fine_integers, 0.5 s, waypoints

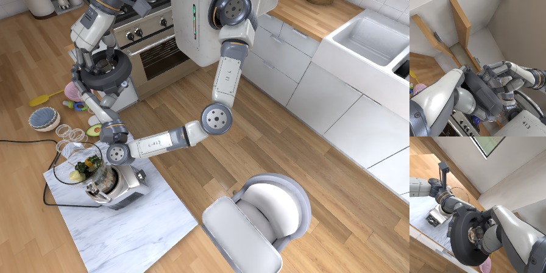R 396 40 1456, 3 -14 -99, 100 9 1, 25, tips 0 25 123, 24 61 123, 7 69 125, -10 43 56, -22 41 51. L 396 43 1431, -80 -53 29, -59 78 -21, 96, tips 26 8 123, 21 -130 107, -2 -120 116, -18 -104 117, -31 -125 83. Camera 478 535 1825, -34 -38 -86, -77 64 1
39635,3997,145579,20429,22358,-1255,2526,15,2505,12254,2426,6145,12296,731,6917,12545,-987,4266,5609,-2179,4129,5072,39628,4341,143104,2372,-12896,6906,9600,2600,760,12335,2071,-13006,10653,-178,-12015,11644,-1775,-10393,11709,-3132,-12492,8330

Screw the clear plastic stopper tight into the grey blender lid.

39300,3830,145334,19445,23186,-1470,1138,1541,5689,11198,2189,5256,12050,575,5261,11907,-997,4288,5597,-2144,4131,5068,39714,4593,143914,2285,-12893,7091,9600,3491,-878,12565,2076,-13004,10657,301,-10902,11974,-1391,-9433,11821,-3083,-12547,8379
